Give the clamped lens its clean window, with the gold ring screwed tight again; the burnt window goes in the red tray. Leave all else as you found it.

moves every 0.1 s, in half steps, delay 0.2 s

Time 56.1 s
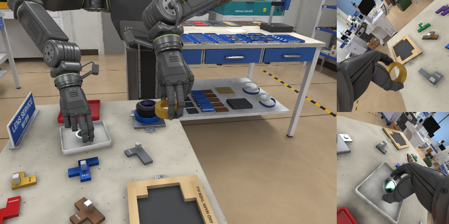C528 R448589389500600500548501412045t513511605i520569606m505567606r491533556l482533550e393517463 L501562373500600500468500595052t513493604i519429606m505429605r491464547l482465543e539505456

Rt500498499i500499499m500499499
Rt500505499i500498499m500496498r500500499l500500499
Rt501513498i499496499m500494498r500500497l500500498
R501494503t501517497i499494499m500493498
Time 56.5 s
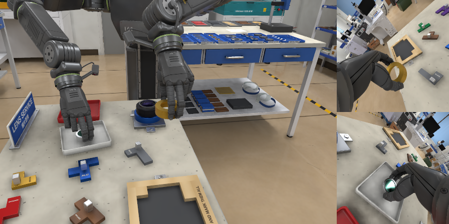C528 R448590389500600500548500412040t513511604i520564605m505564605r491533556l482532550e393517463 L501562373500600500468500595052t513493604i519429606m505429605r491464547l482465543e539505456

R501478503i499493499l501500498
R503458503i499492499m500492498r500500498l501501498
R511432509t500515498r500500498
R524416521r500500498l500500498
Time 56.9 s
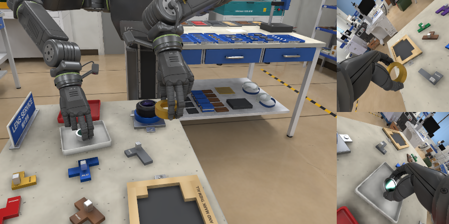C528 R448587389500600500548500412038t513514604i520564605m505564605r492533553l483533548e392515463 L501562373500600500468500595052t513493604i519429606m505429605r491464547l482465543e539505456

R551418538
R579436556501498498500r500500498l500500498
R597456568e535456493
R606468574
